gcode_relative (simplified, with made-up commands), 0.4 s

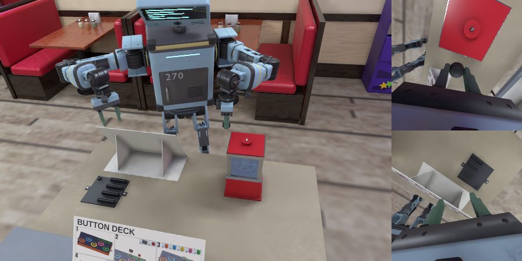R 375 -372 348, 15 8 -99, 41 -91 -1, 60. L 522 131 356, 0 -1 -100, 96 -27 0, 33. Base. Camera 1537 -127 1074, -81 10 -58, 15 99 -5

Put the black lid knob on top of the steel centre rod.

T2 G91 G1 X29.8 Y74.2 Z-19.6 A-0.3 B0.3 C16.9 S23.3
